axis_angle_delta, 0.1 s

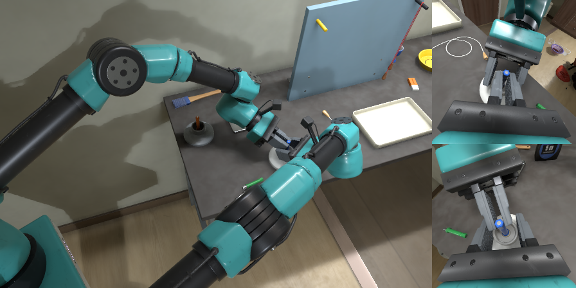R 803 -24 836, -17 85 -50, 98 20 1, 45. L 798 -14 856, 35 -84 -41, -93 -38 -1, 10. Camera 275 -365 1664, 36 47 -80, 78 -62 -1

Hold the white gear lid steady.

right position: 0.0 0.0 0.0; rotation: -0.01 0.90 -0.43 0.1; gripper: 3.5
left position: -0.1 -0.1 -0.9; rotation: 0.87 0.47 0.15 0.4; gripper: 0.0
